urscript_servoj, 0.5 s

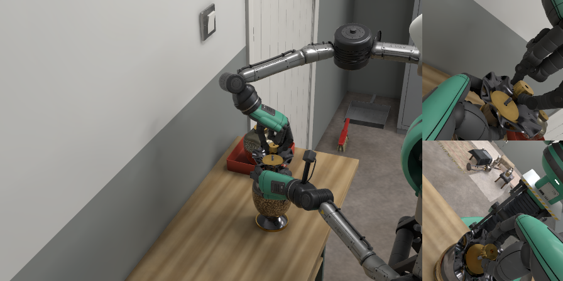R joints 97 5 -104 52 120 -114 -149, 472 -50 259, -1 1 -100, -95 -30 1, 19, tips 15 29 124, 24 64 125, 7 63 125, -10 43 55, -22 42 51. L joints 3 18 -35 111 -4 -25 97, 475 -45 189, 34 -89 -31, -94 -35 -2, 39, tips 15 -19 124, 23 -71 125, 7 -74 125, -10 -43 56, -22 -42 51. Torso joints 306. Base. Camera 37 1178 1094, 38 -76 -53, -90 -42 -5
servoj([1.6931, 0.0929, -1.8113, 0.9144, 2.0936, -1.9861, -2.6065]) # right
rq_move(204) # right
set_thumb([0.015, 0.029, 0.124]) # right
set_index([0.024, 0.064, 0.125]) # right
set_middle([0.007, 0.063, 0.125]) # right
set_ring([-0.010, 0.043, 0.055]) # right
set_little([-0.022, 0.042, 0.051]) # right
servoj([0.0521, 0.3138, -0.6034, 1.9438, -0.0629, -0.4333, 1.6850]) # left
rq_move(152) # left
set_thumb([0.015, -0.019, 0.124]) # left
set_index([0.023, -0.071, 0.125]) # left
set_middle([0.007, -0.074, 0.125]) # left
set_ring([-0.010, -0.043, 0.056]) # left
set_little([-0.022, -0.042, 0.051]) # left
set_torso([0.306])
set_base([0.000, 0.000, 0.0000])

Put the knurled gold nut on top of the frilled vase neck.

servoj([1.6802, 0.0714, -1.8195, 0.8858, 2.0763, -1.9863, -2.6155]) # right
rq_move(243) # right
set_thumb([0.018, 0.043, 0.120]) # right
set_index([0.023, 0.056, 0.123]) # right
set_middle([0.006, 0.057, 0.123]) # right
set_ring([-0.010, 0.044, 0.055]) # right
set_little([-0.021, 0.041, 0.051]) # right
servoj([0.0529, 0.3135, -0.6059, 1.9341, -0.0628, -0.4348, 1.6835]) # left
rq_move(191) # left
set_thumb([0.013, -0.048, 0.116]) # left
set_index([0.023, -0.058, 0.122]) # left
set_middle([0.006, -0.059, 0.120]) # left
set_ring([-0.011, -0.043, 0.056]) # left
set_little([-0.021, -0.041, 0.051]) # left
set_base([0.000, 0.000, -0.0003])
